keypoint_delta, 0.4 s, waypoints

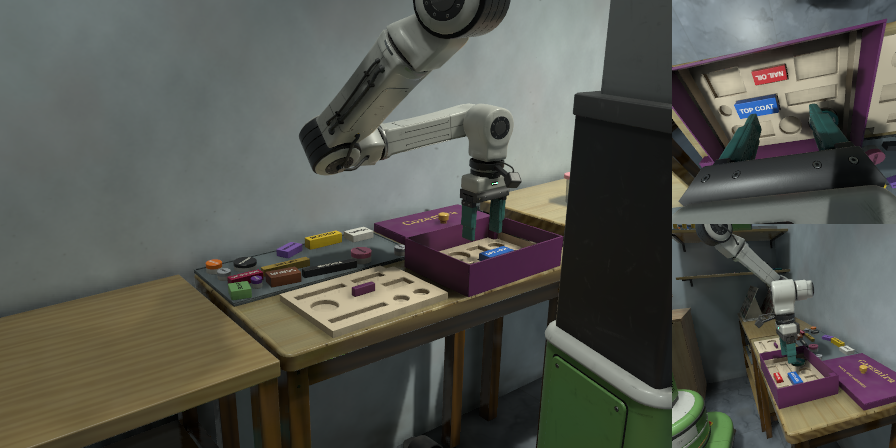R 299 444 1281, -1 100 3, -84 1 -55, 69. Base. Camera 535, -1 31 95, 100 2 0

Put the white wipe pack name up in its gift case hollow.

R387494588487499518487498518 B500500500
